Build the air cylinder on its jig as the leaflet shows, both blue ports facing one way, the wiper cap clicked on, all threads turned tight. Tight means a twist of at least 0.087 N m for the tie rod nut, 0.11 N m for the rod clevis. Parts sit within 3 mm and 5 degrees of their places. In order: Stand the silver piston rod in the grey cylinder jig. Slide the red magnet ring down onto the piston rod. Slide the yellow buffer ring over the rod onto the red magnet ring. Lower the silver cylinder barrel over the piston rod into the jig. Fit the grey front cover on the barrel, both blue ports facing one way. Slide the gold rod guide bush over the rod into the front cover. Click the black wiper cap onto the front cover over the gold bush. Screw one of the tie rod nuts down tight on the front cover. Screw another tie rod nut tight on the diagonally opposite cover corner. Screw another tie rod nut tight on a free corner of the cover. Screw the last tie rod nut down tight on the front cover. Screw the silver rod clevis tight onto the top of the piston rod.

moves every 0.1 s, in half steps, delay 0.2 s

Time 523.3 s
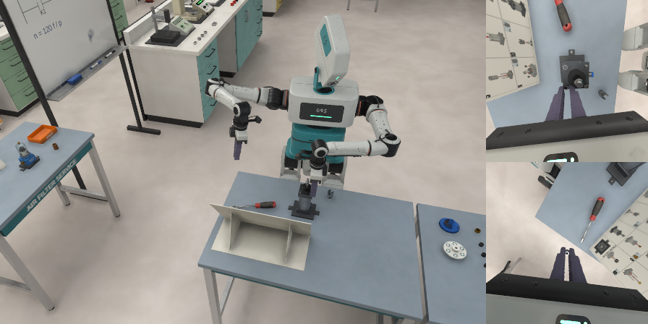C541 R487776572487599497521500402009e461719640 L575800533500600500521500598010e649738543

L494500492500616500500
L493500494500616500500
L493500496500616500500
L492500498500616500500
L492500500500608500510
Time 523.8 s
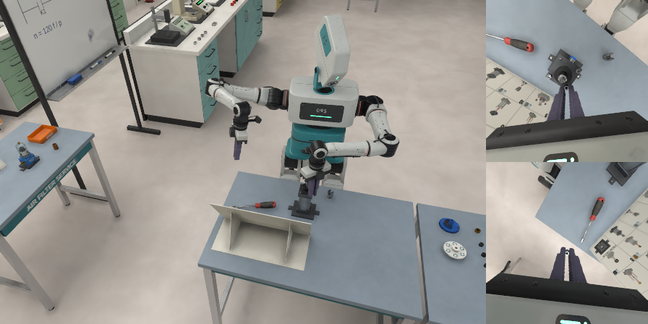C541 R487776572487599497521500402009e461719640 L574800532500600500594500534010e648738544

L496500501500566500504
L500500500500514500500
L504500499500454500500
L509500498500406500500
L508500500500386500500
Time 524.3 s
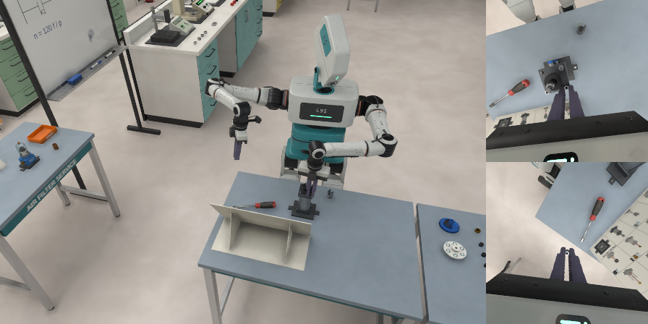C541 R487776572487599497521500402009e461719640 L572800532500600500593500463010e646738544

L508500502500384500500
L507500506500384500500
L506498508500384500500
L504498507500384500500
L503500507500392500486
